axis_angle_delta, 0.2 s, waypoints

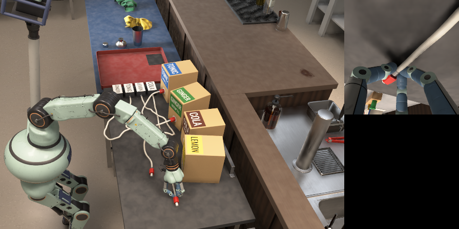R 555 -425 21, 11 -34 -93, 99 3 11, 4, tips 0 -18 146, 2 4 146, -7 5 141. Base. Camera 194 -1452 1504, 21 72 -67, 97 -23 7

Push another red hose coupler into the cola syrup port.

position: -0.1 -0.1 0.9; gripper: 4.1; thumb: 0.0 3.5 -2.5; index: -3.9 -2.5 -4.8; middle: 3.0 -1.8 -3.0
base: 0.0 0.0 0.0
